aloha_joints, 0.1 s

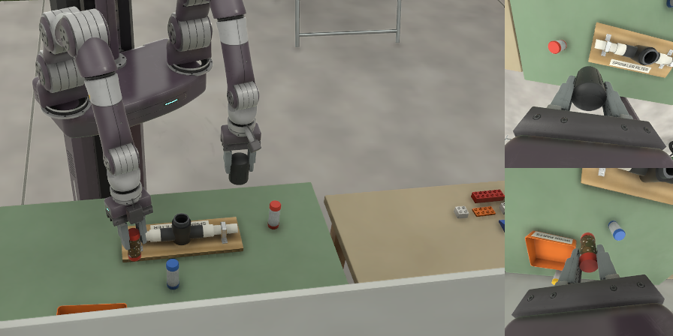R joints 5 27 27 99 0 18 -1, 469 -226 182, 15 -1 -99, 9 100 0, 30. L joints -11 17 33 102 0 29 166, 404 121 202, 0 0 -100, -42 -91 0, 50. Torso joints 816. Base. Camera 1490 -720 1353, -59 48 -64, 59 80 6
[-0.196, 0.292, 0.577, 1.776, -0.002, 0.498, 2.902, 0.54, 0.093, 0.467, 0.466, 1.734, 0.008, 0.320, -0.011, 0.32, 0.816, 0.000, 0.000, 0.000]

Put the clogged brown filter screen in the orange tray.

[-0.196, 0.292, 0.576, 1.776, -0.003, 0.499, 2.904, 0.43, 0.201, 0.546, 0.424, 1.626, -0.016, 0.392, 0.014, 0.00, 0.816, 0.000, 0.000, 0.000]
